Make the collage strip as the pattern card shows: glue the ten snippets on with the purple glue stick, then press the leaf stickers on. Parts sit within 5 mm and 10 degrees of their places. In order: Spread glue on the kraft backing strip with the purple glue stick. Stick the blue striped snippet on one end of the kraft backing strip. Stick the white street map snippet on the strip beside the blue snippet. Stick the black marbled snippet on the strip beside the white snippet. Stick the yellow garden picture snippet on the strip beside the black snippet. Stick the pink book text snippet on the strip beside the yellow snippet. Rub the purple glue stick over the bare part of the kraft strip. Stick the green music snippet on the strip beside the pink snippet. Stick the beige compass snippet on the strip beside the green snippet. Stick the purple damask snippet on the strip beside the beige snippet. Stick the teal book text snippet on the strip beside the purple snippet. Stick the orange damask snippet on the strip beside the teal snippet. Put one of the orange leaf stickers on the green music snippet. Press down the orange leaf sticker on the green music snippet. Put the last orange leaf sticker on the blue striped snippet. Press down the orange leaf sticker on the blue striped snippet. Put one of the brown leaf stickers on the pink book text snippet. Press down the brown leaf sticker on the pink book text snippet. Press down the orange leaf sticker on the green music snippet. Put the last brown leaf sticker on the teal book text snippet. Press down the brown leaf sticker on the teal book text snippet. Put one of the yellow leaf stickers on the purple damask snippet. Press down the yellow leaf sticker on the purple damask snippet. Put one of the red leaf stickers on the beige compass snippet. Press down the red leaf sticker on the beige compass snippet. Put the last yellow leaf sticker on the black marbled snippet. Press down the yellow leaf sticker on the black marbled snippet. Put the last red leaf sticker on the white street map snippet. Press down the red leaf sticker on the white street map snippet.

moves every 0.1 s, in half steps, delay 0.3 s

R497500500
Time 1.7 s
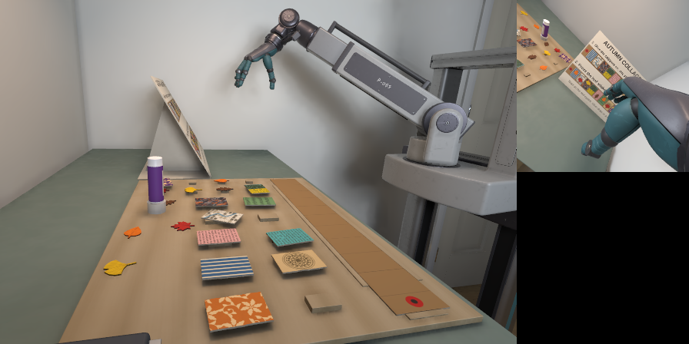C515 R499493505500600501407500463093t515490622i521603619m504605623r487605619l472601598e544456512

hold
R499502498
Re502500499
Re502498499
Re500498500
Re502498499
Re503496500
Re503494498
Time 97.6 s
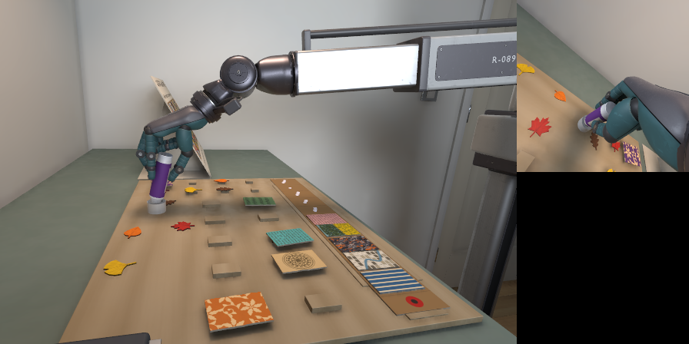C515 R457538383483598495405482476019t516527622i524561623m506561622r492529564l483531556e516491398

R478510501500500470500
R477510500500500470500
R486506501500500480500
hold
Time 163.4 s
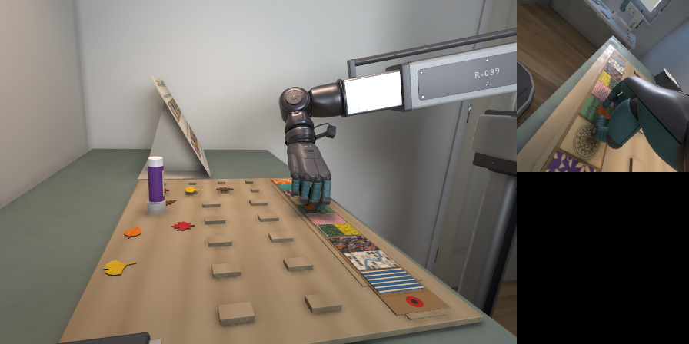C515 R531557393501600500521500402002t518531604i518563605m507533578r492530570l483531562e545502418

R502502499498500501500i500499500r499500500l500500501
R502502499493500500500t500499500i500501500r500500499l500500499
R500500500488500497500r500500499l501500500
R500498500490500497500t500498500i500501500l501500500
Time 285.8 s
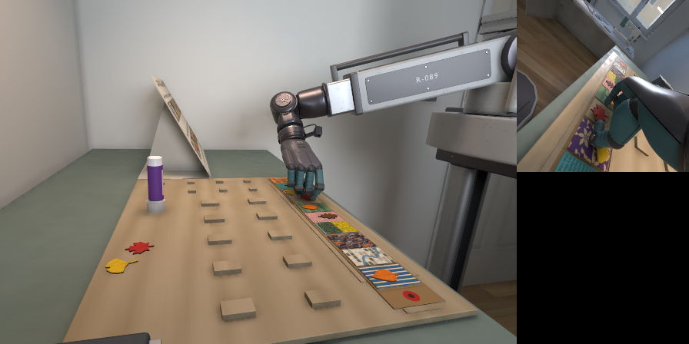C515 R530556408502600491523490403015t517523604i517573606m507534579r492530571l482531563e543503436

hold
hold
R499502498500500500500
hold
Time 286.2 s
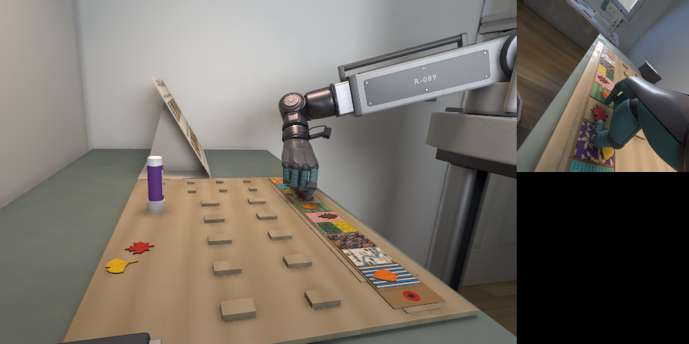C515 R529556408500599489506489401015t516523604i517573606m507534579r492530572l482531563e547502438

hold
hold
hold
hold
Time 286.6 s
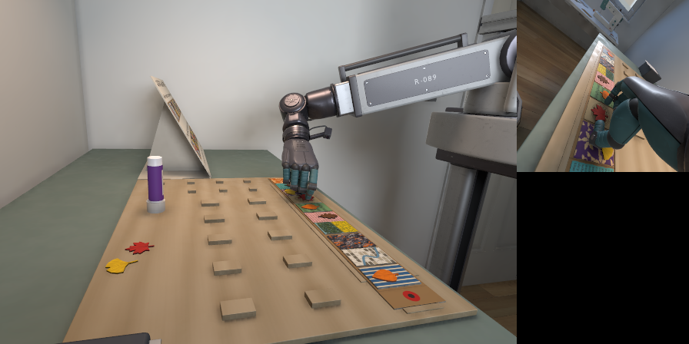C515 R529556408500599489506489401015t516523604i517573606m507534579r492530571l482531563e547503438

hold
R497502500
Rt501501500
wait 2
R500502503497500500500t501503499i500496499m499502508r499501506l500502508
R501502504t501507499i501493499
R499502506497500500500t501510500i501490499
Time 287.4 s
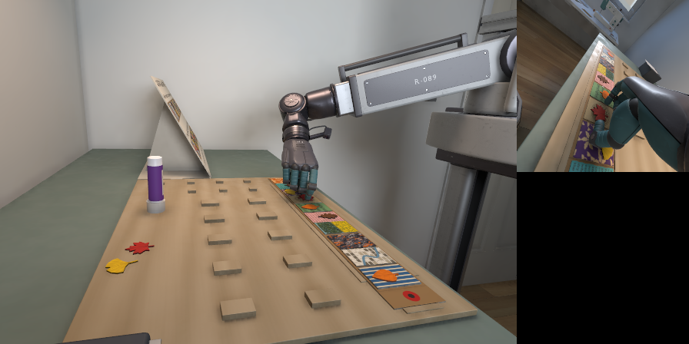C515 R529556408500599490506490401015t517523604i517573606m507534579r492530572l482531563e547503438

R499502506i501495500
R499504506t500501500i500496500m500501501l500500501
R501504504t500499500
Rt500499500
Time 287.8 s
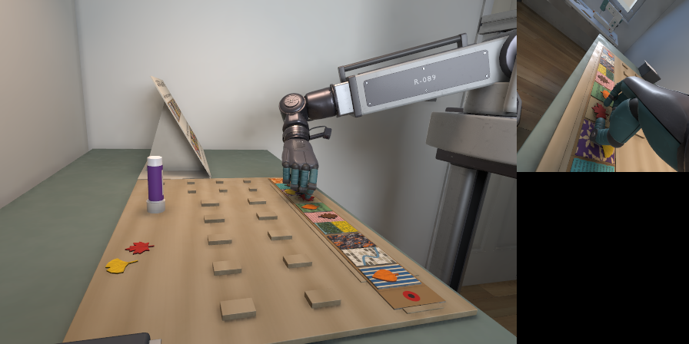C515 R529556409500599488507488401005t517530604i518565605m506536586r491531578l482532570e547503439

Rt500501500
Rt501501499i501495498m500500499r500500499l501500500
Rt501506497i502491495m500498496r500499496l501499497
Rt500500501i500501500m500500501r500500499l500500501
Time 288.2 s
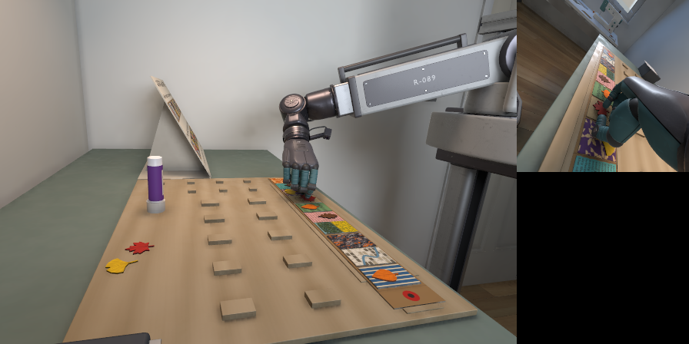C515 R530557409500599488507488401001t517533604i518563605m506536587r491531578l482532570e547503439

R497500500t500499501i499504501m500501501
Rr500500501l500501502
hold
hold
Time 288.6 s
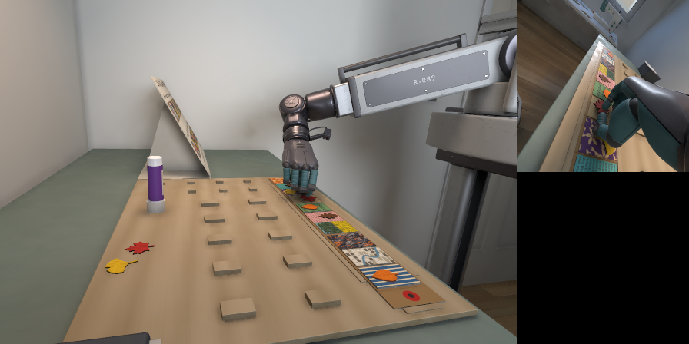C515 R530557410500599488506488401000t518535603i519559603m506535586r491531577l482532569e547503440

R498502504504508499500
R498502507507516500500
R496500505506514501500
hold
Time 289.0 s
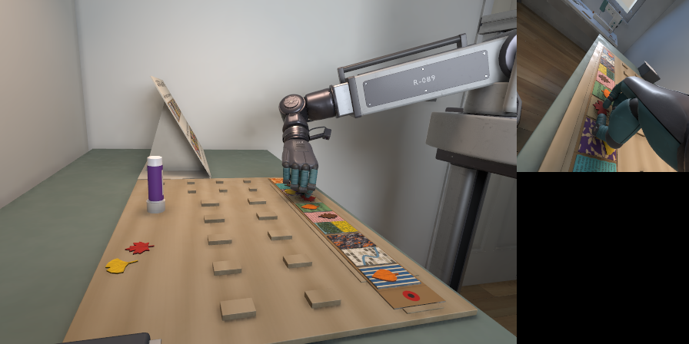C515 R529557410500599488506488401001t518534604i518562604m506537587r491531578l481532570e548503440

hold
hold
R500502500505498496500
R499504498512498493500
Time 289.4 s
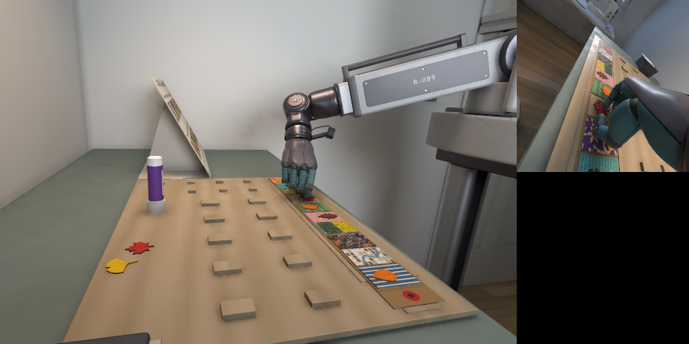C515 R529557411499600491498491400001t518534604i518562604m506537587r491531578l481532570e550502439

R499504498520498493500i500500501
R499506498524498495500
R498506501518498497500
R498506501
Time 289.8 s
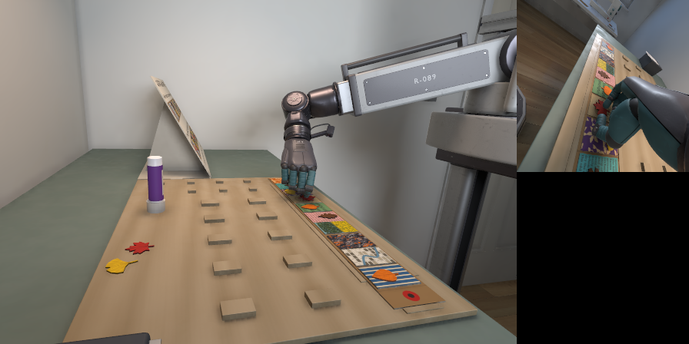C515 R529557411503600499499499400001t518533604i519562603m506537587r491531578l481532570e548501437

Rt500501500i500501503
hold
Rt500498500i499504503
R501508504t499494500i498508503
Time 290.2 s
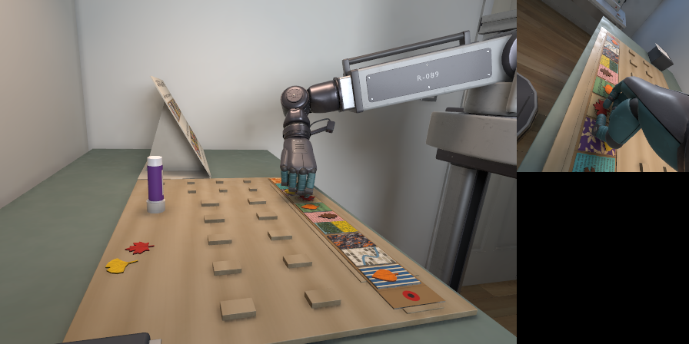C515 R529557411504600506500506400001t518533604i519561603m506537587r491531578l481532570e547499434

R500508507t500492502i498510504
R500508507t500495500i498511504
R499508506i498511504
R499508506i498510504
R498506504503498500500i498510504
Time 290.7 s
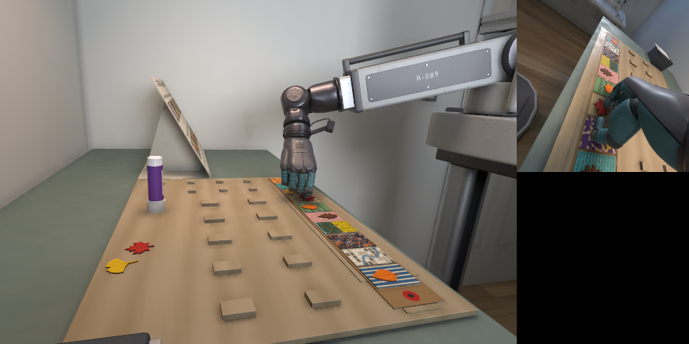C515 R530556412504600506500506400009t517526605i518565604m506537587r491531578l481532570e547499434

R500500503508490501500t500501500i498509505
R502492499513480500500
R500492500514472505500
R497494502510468510500i499504502
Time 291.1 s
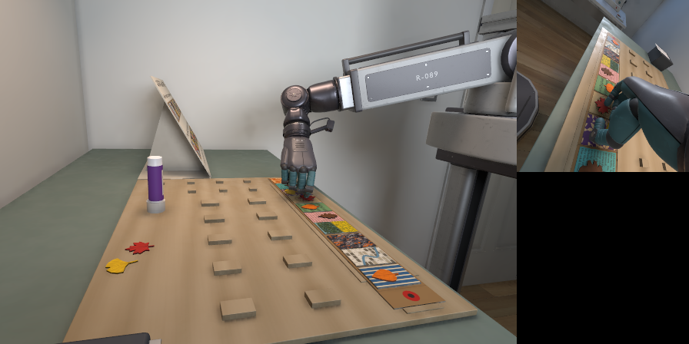C515 R530556413504600508503508400012t518526604i517570605m506537587r491531578l481532570e547498434

R494496502506478508500i500501501
R496500501i500498500
Ri501494498
Ri501494497
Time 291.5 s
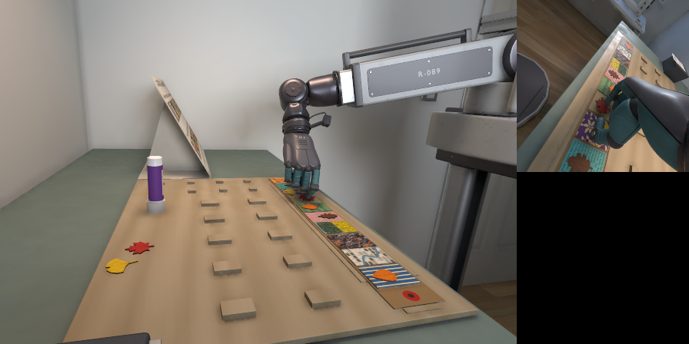C515 R529554413497599515520515403014t518527604i516576609m506537587r491531578l481532570e545495431

Ri501495497
hold
hold
R500506503
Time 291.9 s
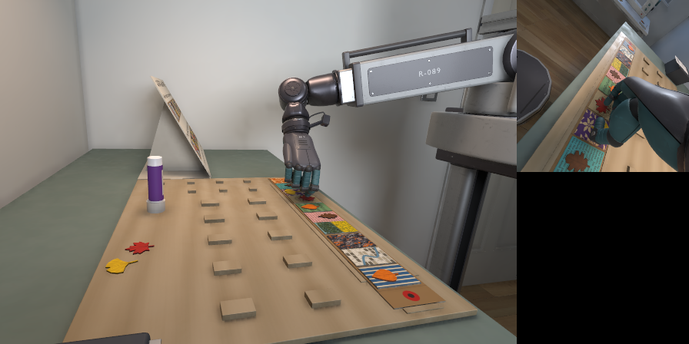C515 R529554413497599515521516403011t518527604i517570606m506537586r491531578l481532570e545495431

R500510507
R498514507
R498514504
hold
hold
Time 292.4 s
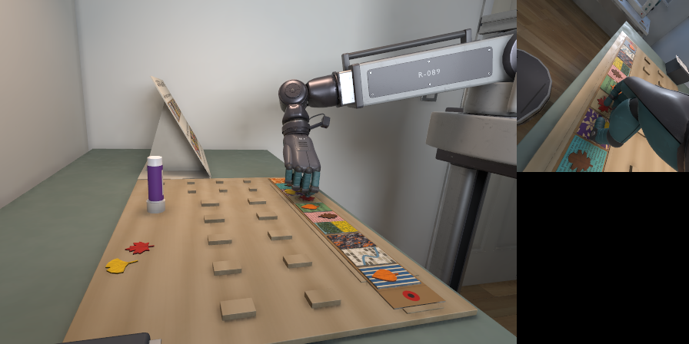C515 R529556414497599515521515403010t518527604i518569605m506537586r491531578l481532570e545497432

hold
R497498502t499495501i499507503
R496486501t499492502i498512503
R490478493500508500500i498513502
R481476482500518500500i499506500
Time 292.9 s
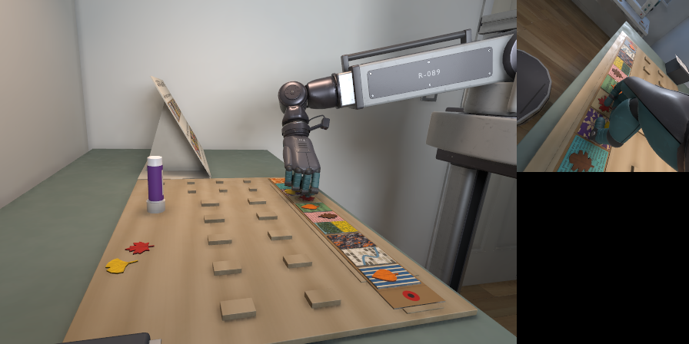C515 R529556414497599515521515403011t517526604i518569604m506537586r491531578l481532570e545497432

R465484464497536500500i500499499
R450494447497554500500
R440498438496564501500
R438500434496566501500
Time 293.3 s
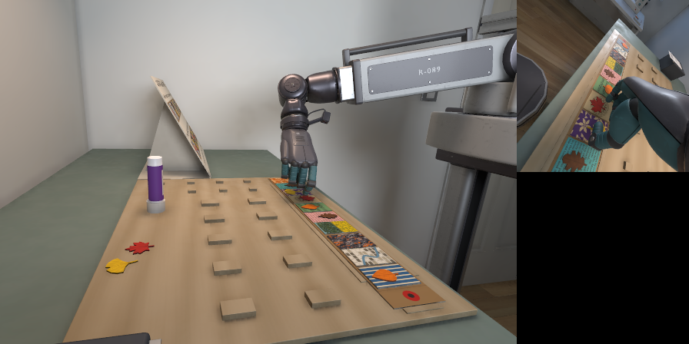C515 R526552411499599515508515401023t517519606i516580606m506537586r491531578l481532570e544493430

R436500433495566504500
R436500433495568504500
R438500434494568505500
R438500434495568506500
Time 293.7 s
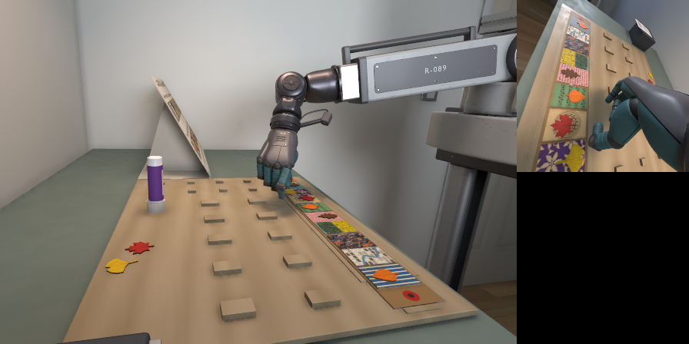C515 R515551399505599512468513406023t517519606i516578605m506537586r491531578l481532570e543494423

R438500434496568505500
R438500434496568505500
R438500434498566507500
R439500433499568508500
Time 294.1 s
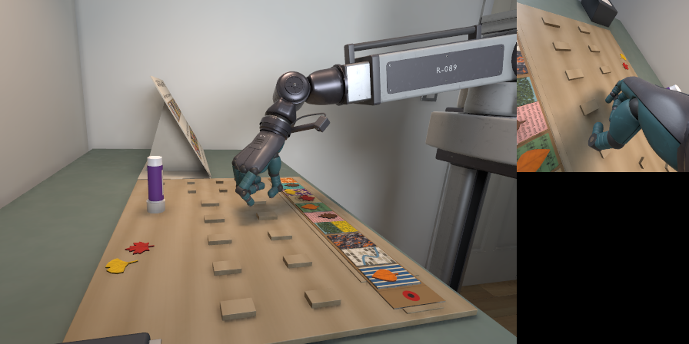C515 R503551385507600506428509431023t517519606i516578605m506537586r491531578l481532570e541494410

R438500432500568507500
R438502432499568506500
R438502432500568507500
R438500434502566506500
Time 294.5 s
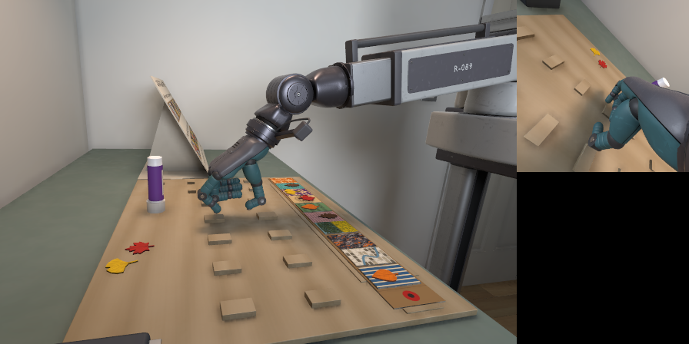C515 R491551371506600501404506473023t517519606i516578605m506537586r491531578l481532570e537495393

R438500434502566506500
R438502434502568506500
R439500433504568505500
R439500433504566505500
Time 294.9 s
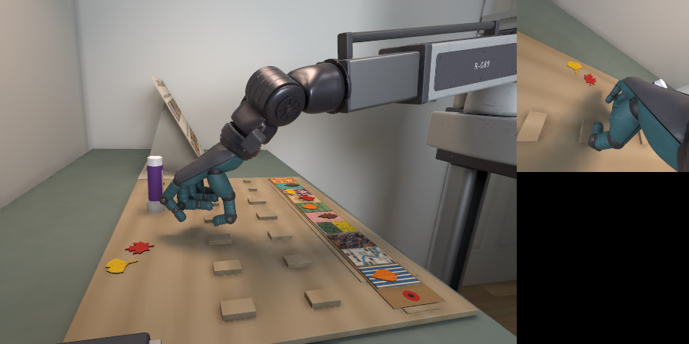C515 R477551355502600499403502526023t517519606i516578605m506537586r491531578l481532570e525497364

R442502436504562505500
R446504443505558504500
R461512459504542502500
R476520475501524502500
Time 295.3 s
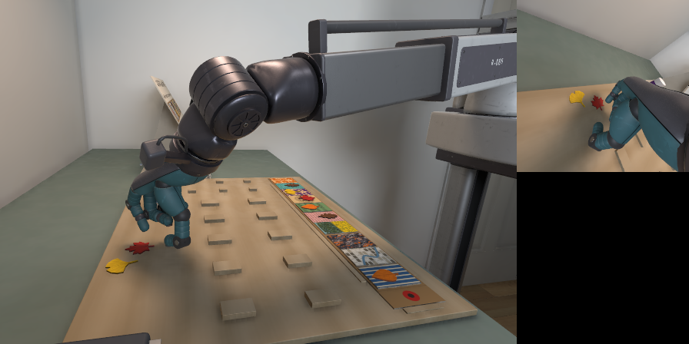C515 R465552342499600501426498567023t517519606i516578605m506537586r491531578l481532570e509499339

R490516493500512500500
hold
R498500501
hold
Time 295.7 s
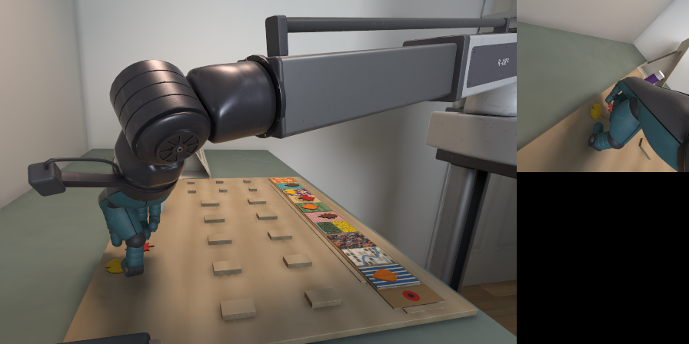C515 R459554335498600503443496582023t517519606i516578605m506537586r491531578l481532570e499502328

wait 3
R500500503
R501498504
hold
hold
R498500501
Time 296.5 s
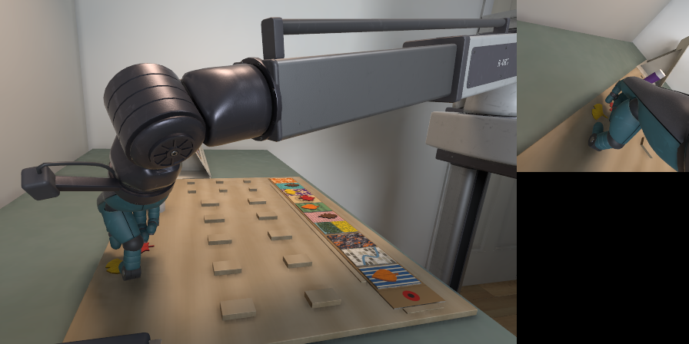C515 R459555335498600503443497582023t517519606i516578605m506537586r491531578l481532570e499502328

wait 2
R494506502500498500500
R488514501500496500500
R491516502
R496510501
R498504501
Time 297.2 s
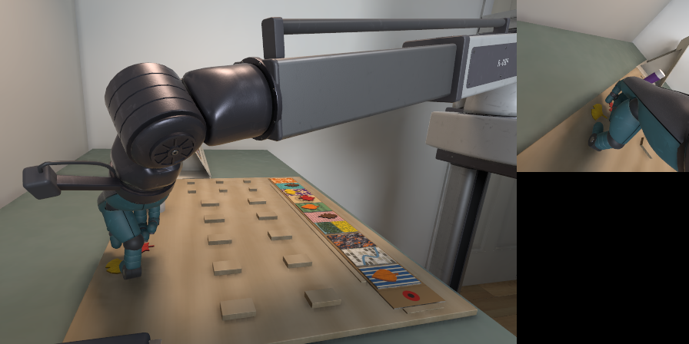C515 R458555336498600503442497582023t517519606i516578605m506537586r491531578l481532570e498503328

hold
hold
R498502501t500503499i500496500
R500504500t501504498i501495500
Ri501495500
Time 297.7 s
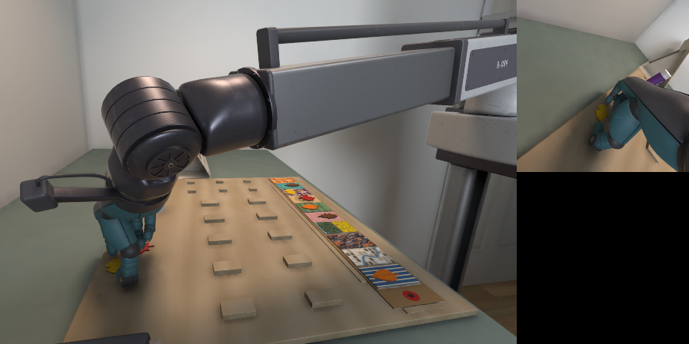C515 R458557335498600503442497581023t516519606i516578605m506537586r491531578l481532570e498504328

Rt501504499i501495500
Rt500504500i500495500
Rt500504500i500495500
Ri500495500
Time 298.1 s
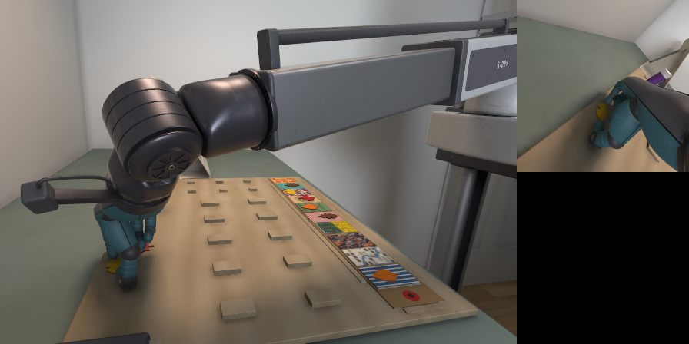C515 R458558335498600503442497581016t517523604i517572606m506537586r491531578l481532570e498505328

Ri501495499
Rt500499499i500498499
Rt500502499i501496498m500499498r500499497l501500498
Rm500498496r500499496l502499496
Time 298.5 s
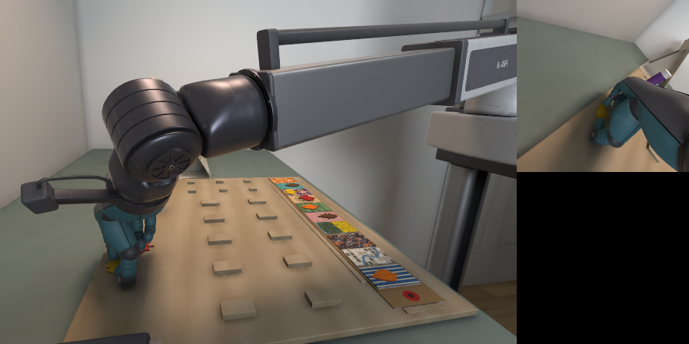C515 R458558335498600503442496581012t517526604i517568605m506537586r491531578l481532570e498505328

Rt500504499i501494498m500498496r500499496
R498500501m500498496r500499496l502500496
Rm500498496r500499496l501500496
R498498501m500499496r500499496l501500496
Rm501499496r500499496l501499496
R498496501m501499496r500499496l501500497
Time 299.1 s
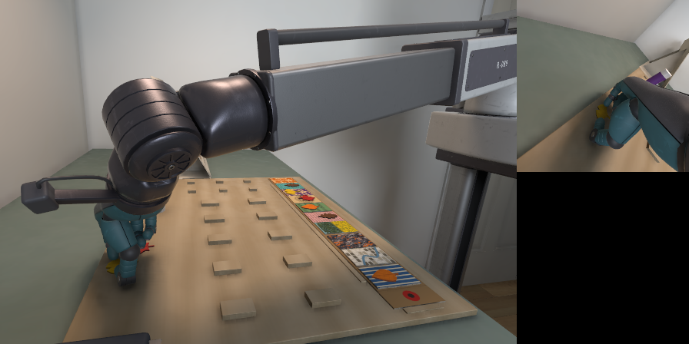C515 R458558335498600503442497581010t517526604i518568605m506534582r491530574l483531565e498505328

R500492503m500499496r500499496
R500488503
R498486501m500500497r500500497
R498486501
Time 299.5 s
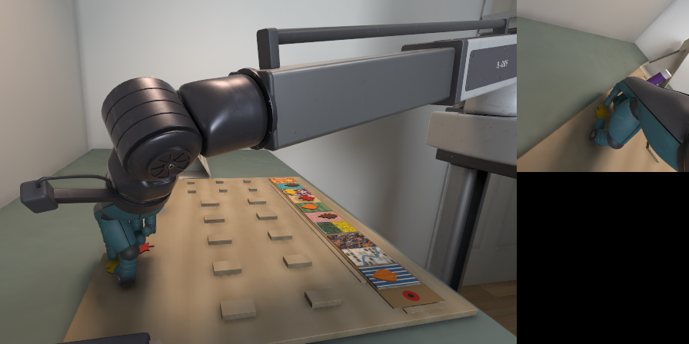C515 R458557335498600503441497581009t517526604i518568606m507533577r492529570l483531560e498504328

hold
hold
hold
R508490504
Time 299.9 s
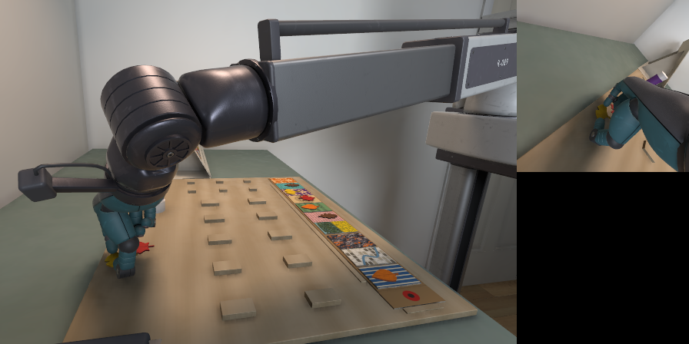C515 R458554335498600503441497581009t517526604i518568606m507532573r492528568l483531559e498502328

R520480507500502500500
R541482514500506500500
R560490520499508498500
R579496525499510498500
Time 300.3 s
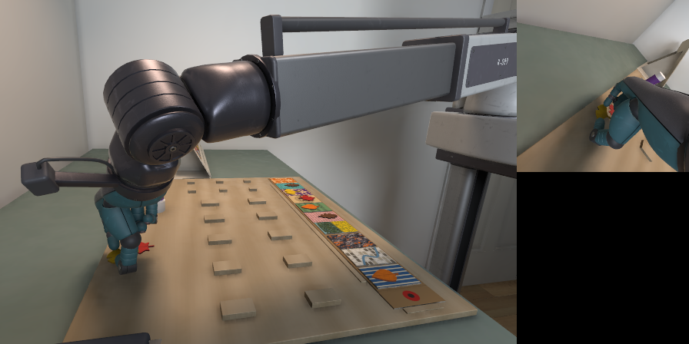C515 R459553336498600503442497581009t517526604i518568606m507533573r492528567l483531559e499501328

R592498528499512498500
R600500529499512498500
R601500531499512498500
R601500531500514497500
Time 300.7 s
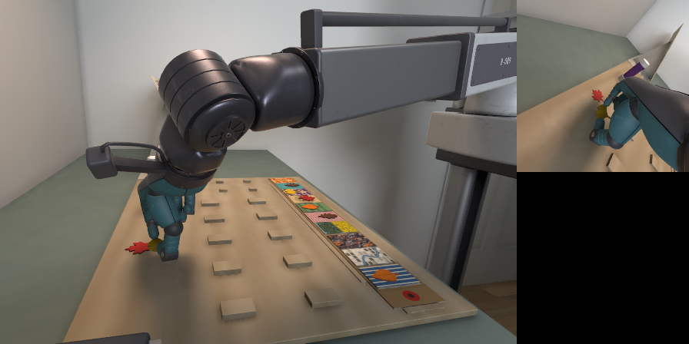C515 R475551341498600502448497585009t517526604i518568606m507533573r492528567l483531559e513498333

R600500529500514497500
R600500529499514498500
R601500531499514498500
R601500531500514497500
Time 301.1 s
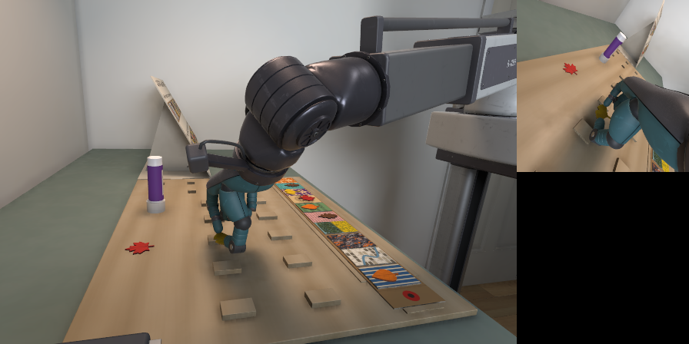C515 R496551347499600501456498590009t517526604i518568606m507533573r492528567l483531559e531498339

R601500531500514497500
R597500529499512498500
R591500527499512498500
R578502524499512496500
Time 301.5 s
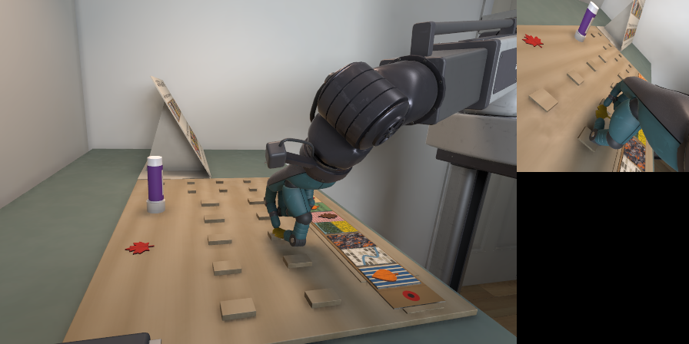C515 R517551353499600501465499594009t517526604i518568606m507533573r492528567l483531559e549497345

R566504520499510496500
R546508515500506497500
R530514510
R514512505500502497500
